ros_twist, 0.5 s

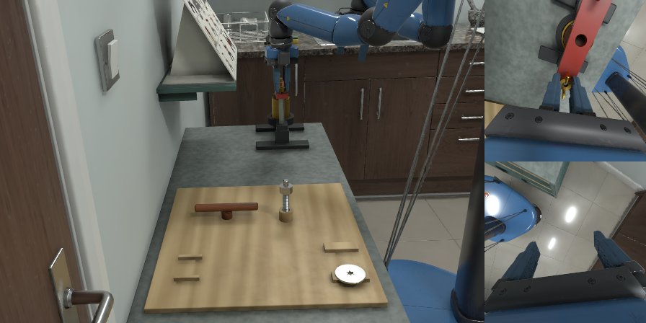R 306 -412 1031, 15 1 -99, 72 -69 11, 94. L 515 -83 998, 0 0 -100, -95 -33 0, 19. Base. Camera 335 1395 1408, 19 -89 -40, -98 -19 -4

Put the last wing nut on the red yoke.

right_twist: {linear: {x: 0.000, y: 0.000, z: 0.000}, angular: {x: 0.00, y: 0.00, z: 0.00}}
right_gripper: {position: 0.094}
left_twist: {linear: {x: 0.001, y: 0.000, z: 0.000}, angular: {x: 0.00, y: 0.00, z: -2.06}}
left_gripper: {position: 0.011}
cmd_vel: {linear: {x: 0.000, y: 0.000}, angular: {z: 0.000}}
